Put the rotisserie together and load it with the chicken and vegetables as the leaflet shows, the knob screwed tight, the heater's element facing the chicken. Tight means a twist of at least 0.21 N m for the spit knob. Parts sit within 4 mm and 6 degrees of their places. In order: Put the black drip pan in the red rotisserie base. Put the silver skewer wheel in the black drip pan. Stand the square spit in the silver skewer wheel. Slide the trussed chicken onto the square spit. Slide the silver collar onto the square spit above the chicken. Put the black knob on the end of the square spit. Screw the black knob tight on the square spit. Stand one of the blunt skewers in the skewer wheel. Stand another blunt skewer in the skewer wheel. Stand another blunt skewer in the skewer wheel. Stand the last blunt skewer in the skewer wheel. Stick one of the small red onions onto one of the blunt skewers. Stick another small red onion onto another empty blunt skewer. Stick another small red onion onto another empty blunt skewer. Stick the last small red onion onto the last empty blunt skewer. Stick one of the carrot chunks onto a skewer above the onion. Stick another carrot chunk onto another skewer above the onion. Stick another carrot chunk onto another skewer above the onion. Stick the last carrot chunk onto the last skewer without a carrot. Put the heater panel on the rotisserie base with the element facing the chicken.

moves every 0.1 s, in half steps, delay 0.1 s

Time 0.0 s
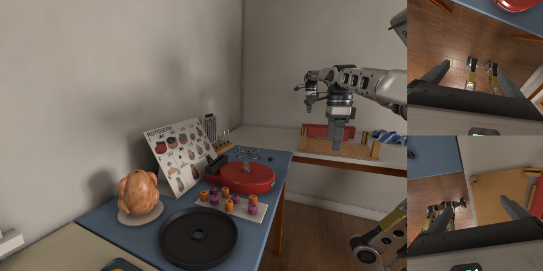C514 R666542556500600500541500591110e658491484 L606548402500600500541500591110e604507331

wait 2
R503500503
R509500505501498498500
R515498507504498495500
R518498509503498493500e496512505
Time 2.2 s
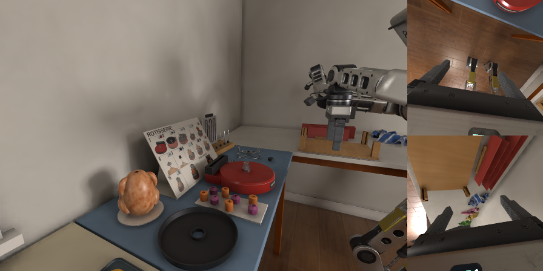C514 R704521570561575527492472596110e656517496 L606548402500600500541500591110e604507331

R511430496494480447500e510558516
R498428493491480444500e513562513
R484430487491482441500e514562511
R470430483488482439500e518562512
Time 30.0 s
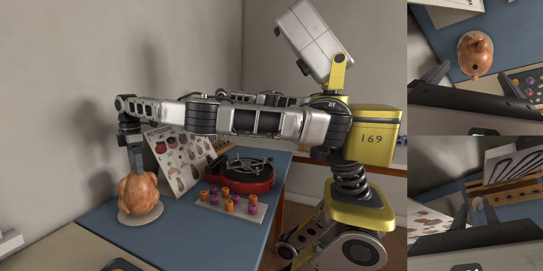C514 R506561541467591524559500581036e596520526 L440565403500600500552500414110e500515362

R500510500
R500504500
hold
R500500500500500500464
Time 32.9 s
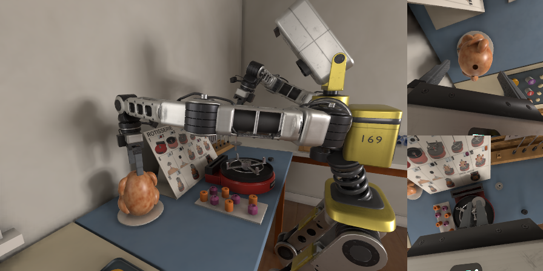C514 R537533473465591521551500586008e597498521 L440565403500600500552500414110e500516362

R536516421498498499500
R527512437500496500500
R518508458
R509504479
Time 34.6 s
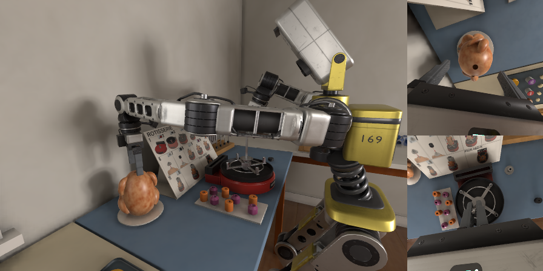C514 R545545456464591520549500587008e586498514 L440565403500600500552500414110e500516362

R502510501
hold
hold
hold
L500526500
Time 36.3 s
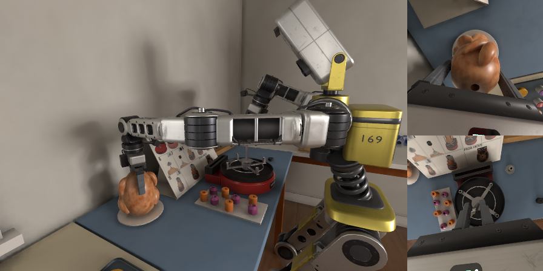C514 R545547456464591520549500587022e586499514 L440582403499600500552500414102e499523361

R519450492 L512440507500514500500
R525432497498500499500 L521404512502524501500
R521428512498502496500e539452503 L532384515502534501500e505446484
R505448548496504492500e556468522 L535384518502538501500e507444488
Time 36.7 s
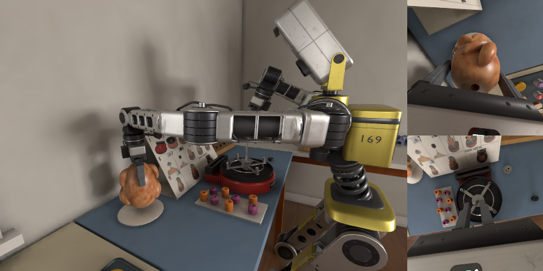C514 R548538455465592519549500587022e588495513 L443572404500600500542500409102e499519359

R493474579493506489500e557506541 L537388517500540500500e510450498
R488518588492506488500e545540546 L538394520500542500500e510454500
R491558578493506487520e535554543 L544398525502544501500e509458502
R493578566493506489500 L563418530502548501500e509466495
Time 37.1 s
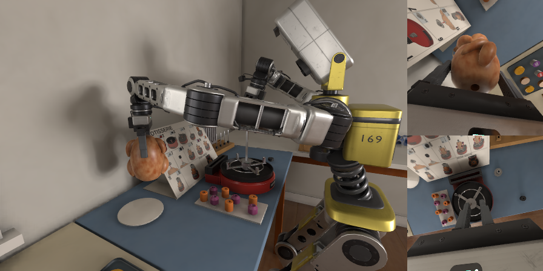C514 R547533469473595516552501585022e599494521 L451549408500600500513500401102e501508358

R492584561493506489500 L582438538500554500500e509474492
R492588558493506489500 L591452543500558500500e507478495
R492588558493506492500 L592456546501560498500e511468499
R494586559493506492500 L593460544501560498500e513462506
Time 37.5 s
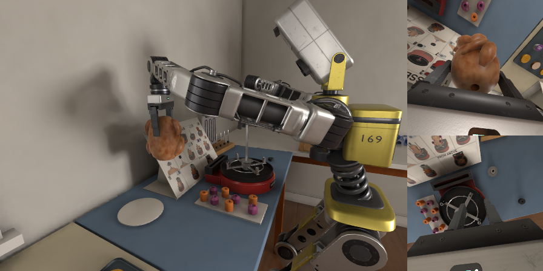C514 R545551483482598512556500583042e605507528 L467535416499600500472500404102e503502357

R494586559495504491500 L595460545500560500500e516460513
R492586558495504491500 L596460547500560500500e515462520
R492586558493506492500 L593458547500558500500e516460525
R494586559492506491500 L593456547500558500500e519458531
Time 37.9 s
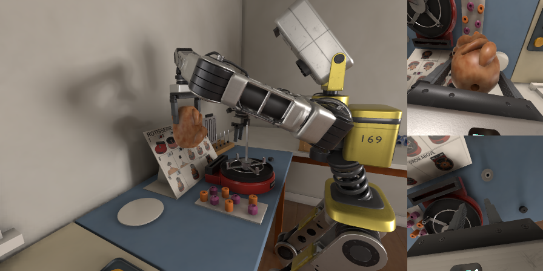C514 R543570496490599507559500581042e610518531 L487528426500600500432500426102e506494359

R493586556492504491500 L593456547500558500500e520464536
R493580553493504492500 L592456546501560498500e524462537
R494568546495504493500 L592454546501560498500e530456539
R495550535497504495500 L593452544500558500500e529462547
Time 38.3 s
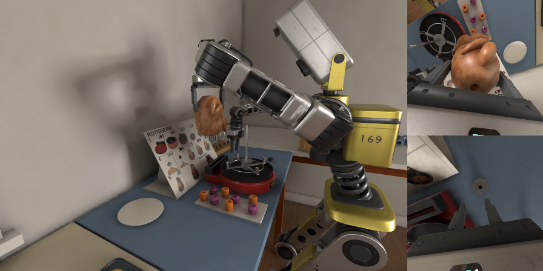C514 R541589509497600501562501579042e611526532 L507520436500600500407500464102e510485367

R497534523 L593454544500558500500e528470551
R498518512501502498500 L590460544500558500500e538464549
L590468544500558500500e541466548
R501498498500500500500 L587478542502554501500e532482549
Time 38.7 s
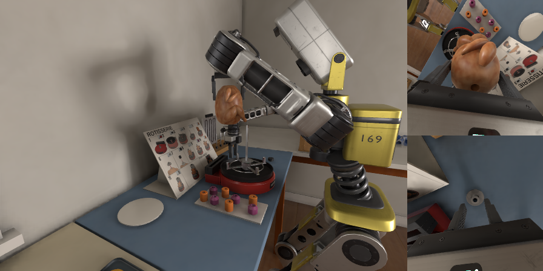C514 R540598514500600500563500577042e609529531 L528511446500600500400500509102e517477378

L576490536503548500500e525494546
R500500500 L558500526501536498500e517498537
L539502519498524499500e511500527
L521498509500512500500e507500513
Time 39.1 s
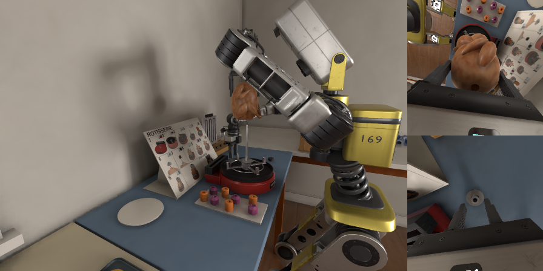C514 R541598514500600500563500577042e609529531 L544509454500600501410499544102e523475388

Le503500503
L498494499500500500500
L498494499
hold
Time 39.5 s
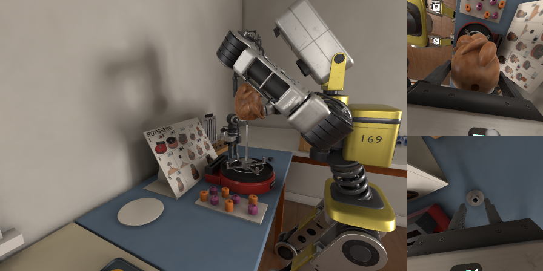C514 R540598514500600500563500577042e609529531 L547510455500600500413499549102e523475390

L501498498498500499500
L501502498
L500504500
L500506500
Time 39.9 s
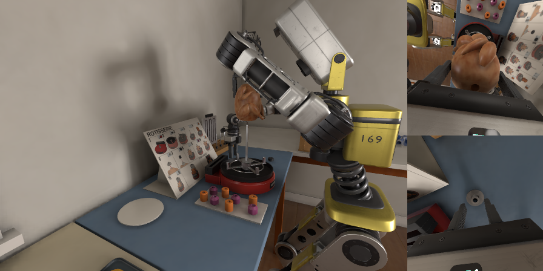C514 R540598514500600500563500577042e609529531 L547511455500600500413500549102e523476390

L501510498
L501512498
L500512500
L500512500
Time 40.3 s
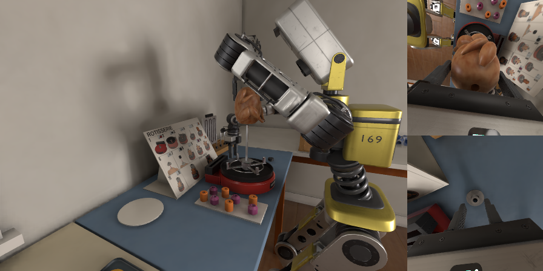C514 R540598514500600500563500577042e609529531 L547514455500600500413500549102e522477390

L501512498498500499500
L501510498
L501504498
hold
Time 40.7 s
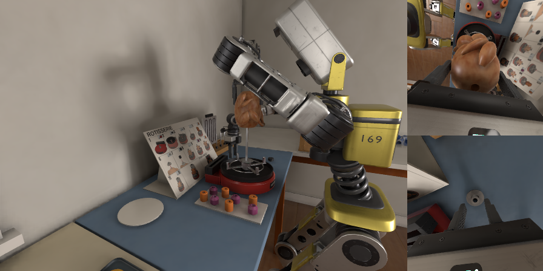C514 R540598514500600500563500577042e609529531 L547519455501600499413501549102e520479390

hold
L500492500
hold
L500506500
L501532498
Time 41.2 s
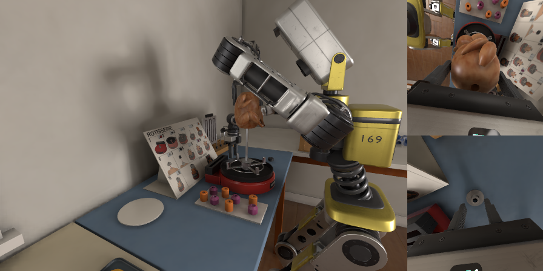C514 R540598514500600500563500577042e609529531 L547519455501600499413501549102e520479390

L501552498e487514497
L500560500e486518499
L500562500e486522502
L501564498e485524503
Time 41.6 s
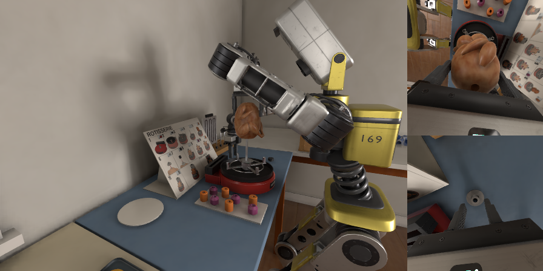C514 R540598514500600500563500577042e609529531 L547532455500600499413501549102e517482390

R500508500 L501564498e485524506
R500528500 L501564498e487524507
R500538500 L500560500e489524507
R499532502 L500552500e492520507
